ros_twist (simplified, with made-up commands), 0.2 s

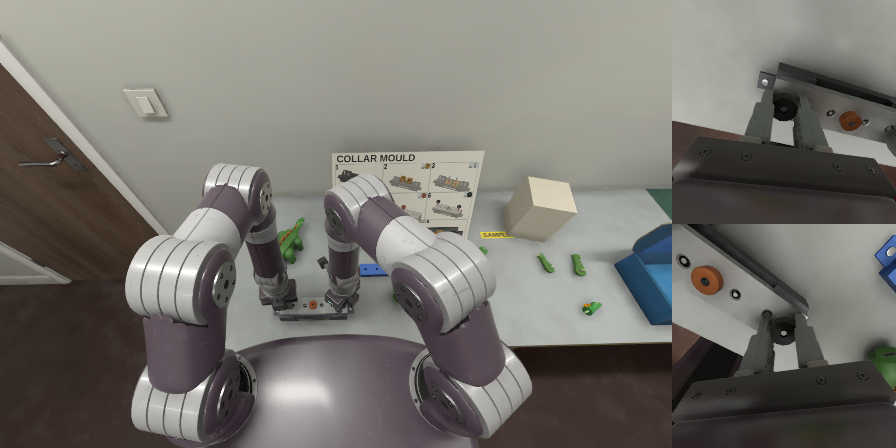R 314 -29 62, 0 0 -100, 73 -69 0, 28. L 315 144 64, 0 0 -100, 10 -100 -1, 27. Base. Camera 14 -1 914, 57 -2 -82, -3 -100 0

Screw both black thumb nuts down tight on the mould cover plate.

right_twist: {linear: {x: 0.000, y: 0.000, z: 0.000}, angular: {x: -0.01, y: 0.02, z: 1.42}}
right_gripper: {position: 0.048}
left_twist: {linear: {x: 0.000, y: 0.000, z: 0.000}, angular: {x: 0.01, y: 0.00, z: 1.45}}
left_gripper: {position: 0.047}
cmd_vel: {linear: {x: 0.000, y: 0.000}, angular: {z: 0.00}}
